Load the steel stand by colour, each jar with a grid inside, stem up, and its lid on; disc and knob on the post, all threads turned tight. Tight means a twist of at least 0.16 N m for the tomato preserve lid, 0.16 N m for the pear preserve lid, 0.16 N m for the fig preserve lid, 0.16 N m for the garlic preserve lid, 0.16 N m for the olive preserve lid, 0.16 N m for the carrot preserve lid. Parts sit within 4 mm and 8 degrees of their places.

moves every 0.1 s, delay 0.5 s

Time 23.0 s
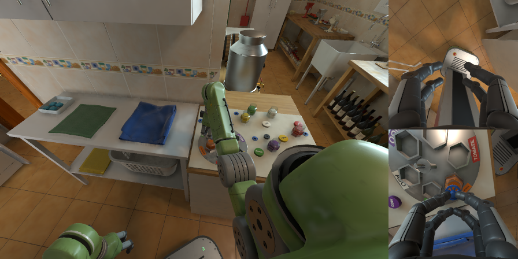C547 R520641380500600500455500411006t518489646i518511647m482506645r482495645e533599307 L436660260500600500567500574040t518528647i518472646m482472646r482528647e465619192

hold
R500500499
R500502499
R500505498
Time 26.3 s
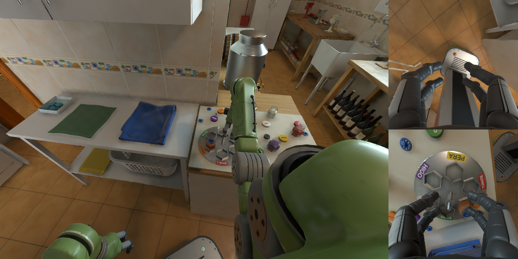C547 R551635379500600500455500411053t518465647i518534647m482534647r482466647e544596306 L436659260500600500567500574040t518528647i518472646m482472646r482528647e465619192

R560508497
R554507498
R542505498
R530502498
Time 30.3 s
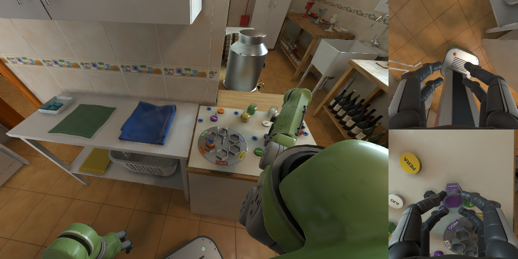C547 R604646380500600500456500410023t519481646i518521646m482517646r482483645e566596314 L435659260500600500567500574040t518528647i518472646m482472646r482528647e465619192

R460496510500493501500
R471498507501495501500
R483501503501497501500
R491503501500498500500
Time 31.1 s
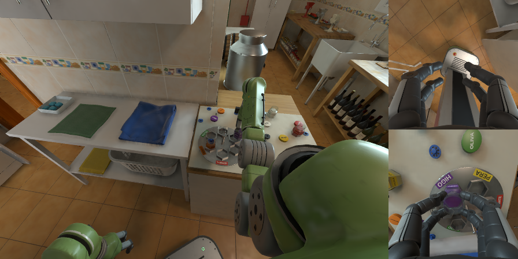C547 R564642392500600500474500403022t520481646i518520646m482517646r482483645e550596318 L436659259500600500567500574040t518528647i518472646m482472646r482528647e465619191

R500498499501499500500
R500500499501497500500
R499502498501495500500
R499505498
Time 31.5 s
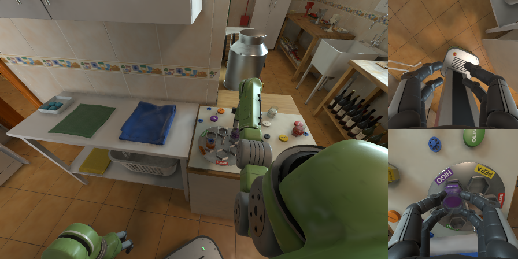C547 R561643392500600499476499403022t520481646i518520646m482517646r482483645e549596318 L436659259500600500567500574040t518528647i518472646m482472646r482528647e465619191

R499506498500498500500
R500508499
R500508499
R499508499
R499508498
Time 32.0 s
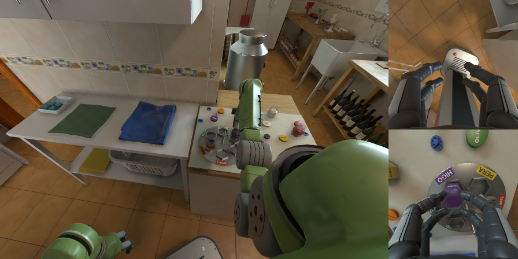C547 R561644392500600500480500402022t520481646i518520646m482517646r482483645e549597318 L436659259500600500567500574040t518528647i518472646m482472646r482528647e465619191

R499506498
hold
R500499499
hold
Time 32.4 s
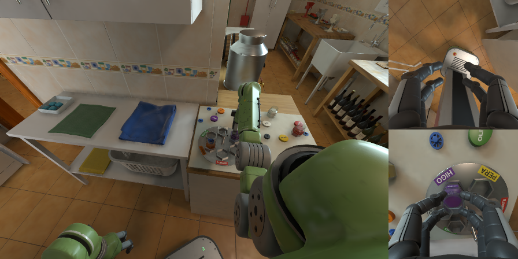C547 R561648392500600500481500402022t520481646i518520646m482517646r482483645e549599318 L436659259500600500567500574040t518528647i518472646m482472646r482528647e465619191

hold
Rt499513495i500481493m500482493r500517493
Rt500501500i500499500m500499500r500501500
Rt500499500i500501500m500501500r500499500
Rt500499500i500501500m500501500r500499500
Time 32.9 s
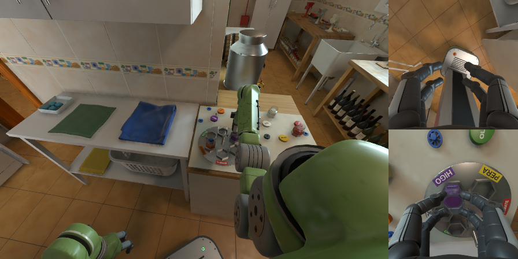C547 R561650393500600500481500402022t520481646i518520646m482517646r482483645e549601317 L436659260500600500567500574040t518528647i518472646m482472646r482528647e465619192

Rt500499499i500501499m500501499r500499499
Rt500498500i500502500m500502500r500498500
R500497499t499491500i500508500m500510500r500491500
R500495499t499490500i500509500m500512500r500489500
R500490498t499494500i500506500m500509500r500491500
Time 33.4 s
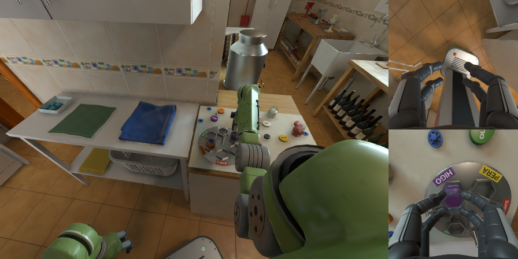C547 R561650393500600500481500402027t520479646i518523647m482519646r482481646e549601318 L436659260500600500567500574040t518528647i518472646m482472646r482528647e465619192

R502485498t499499500i500501500m500503500r500497500
R509480496
R517479495500499500500
R522486494
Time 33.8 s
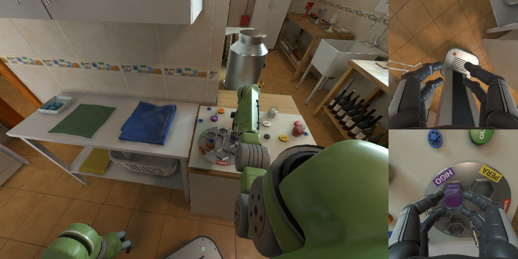C547 R561650393500600500481500402037t519473646i518527646m482525646r482476646e548601318 L436659260500600500567500574040t518528647i518472646m482472646r482528647e465619192

R522493494500499500500
R518497494500499500500
R513497496
hold
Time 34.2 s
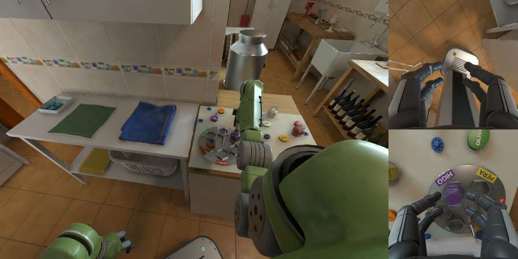C547 R564644392500600500481500402044t518470646i518530646m482530646r482470646e549598318 L436659260500600500567500574040t518528647i518472646m482472646r482528647e465619192

hold
hold
R500499499 B502499504
B506495514
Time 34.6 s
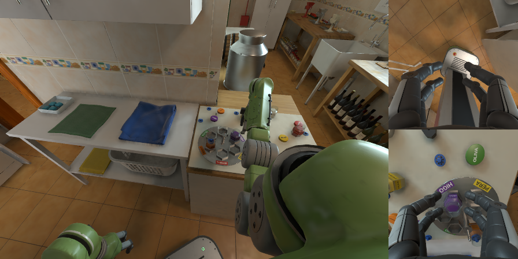C547 R572641390500600500483500401043t518470646i518530646m482530646r482470646e553595317 L436659260500600500567500574040t518528647i518472646m482472646r482528647e465619192

R500499499 B513489529
B521484545
B528480558
B533477568
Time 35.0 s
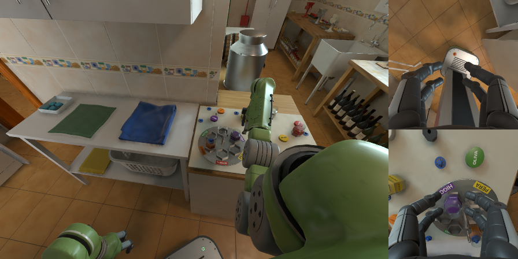C547 R573641390500600500483500401043t518470646i518530646m482530646r482471646e553595317 L436659260500600500567500574040t518528647i518472646m482472646r482528647e465619192

B535475573
B536475575
B535476574
B533478569
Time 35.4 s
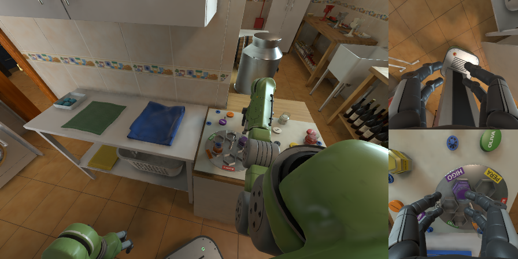C547 R573640391500600501483501401043t518470646i518530646m482530646r482471646e555595316 L436659260500600501567500574040t518528647i518472646m482472646r482528647e464619193

B528480559
B522484547
B515489533
B507494517
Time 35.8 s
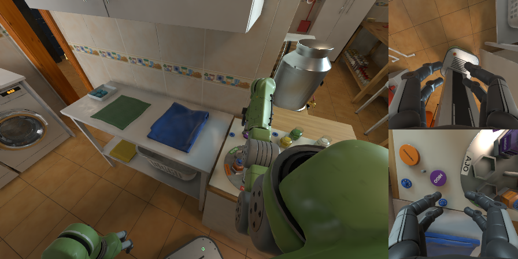C547 R573641390500600500483500401043t518470646i518530646m482530646r482471646e555595313 L435659259500600500567500574040t518528647i518472646m482472646r482528647e463619190

hold
hold
hold
hold
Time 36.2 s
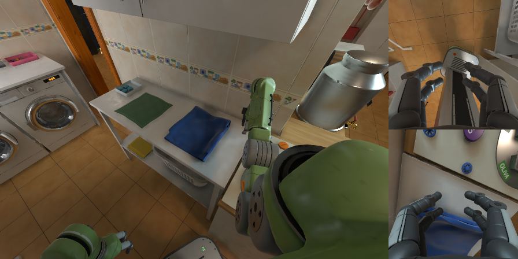C547 R573641389500600500483500401043t518470646i518530646m482530646r482471646e554595314 L436659259500600500567500574040t518528647i518472646m482472646r482528647e465619190

hold
hold
hold
hold
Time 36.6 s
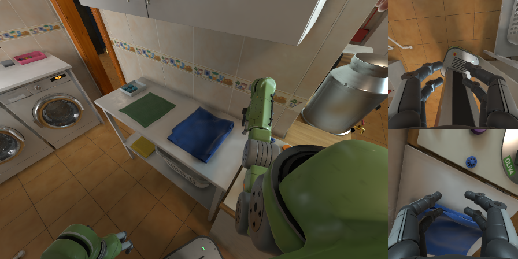C547 R573641390500600500483500401043t518470646i518530646m482530646r482471646e553595317 L436659259500600500567500574040t518528647i518472646m482472646r482528647e465619192

hold
R506501498
R515505500
R528511502500499500500
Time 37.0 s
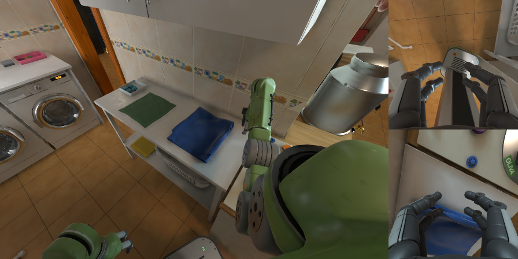C547 R573641390500600500483500401043t518470646i518530646m482530646r482471646e554595317 L436659259500600500567500574040t518528647i518472646m482472646r482528647e465619191

R539515502500498500500
R550519502500498500500
R555521502501497500500
R555520502501497500500
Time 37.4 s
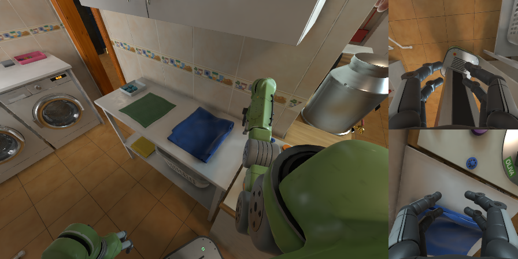C547 R575642390500600500483500401043t518470646i518530646m482530646r482471646e554595317 L436659260500600500567500574040t518528647i518472646m482472646r482528647e465619192

R550518502501497499500
R539514501501498499500
R528510500501498499500
R519506500
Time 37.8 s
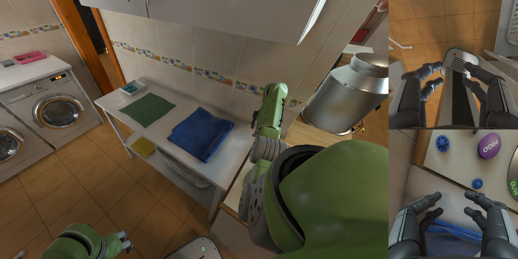C547 R592649391500600499485499401043t518470646i518530646m482530646r482471646e561596320 L436659260500600500567500574040t518528647i518472646m482472646r482528647e465619192

R512503500501499499500
R506501499
hold
hold
